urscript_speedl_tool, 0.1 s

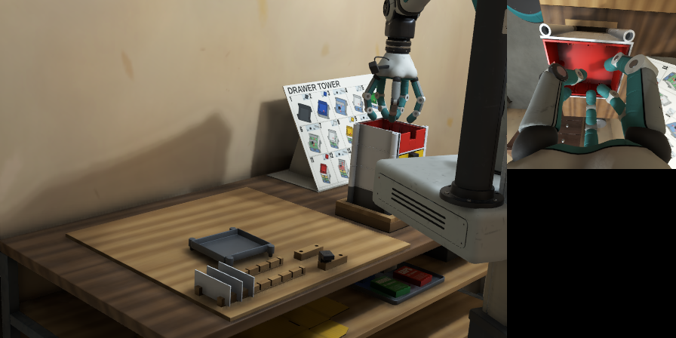R 352 392 1873, -1 100 -5, 10 5 99, 24, tips 0 -25 147, 43 -14 147, 10 14 146, -11 14 146, -43 -14 147. Base. Camera 1447, 1 28 96, 100 -5 0

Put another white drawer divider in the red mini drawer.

speedl(in_tool([0.087, -0.142, -0.083, -0.05, -0.03, -0.74]), a=5)
rq_move(214)
set_thumb([0.000, 0.014, 0.000])
set_index([-0.032, 0.011, 0.002])
set_middle([0.000, 0.000, 0.000])
set_ring([0.000, 0.000, 0.000])
set_little([0.034, 0.014, 0.002])
set_base([0.000, 0.000, 0.00])
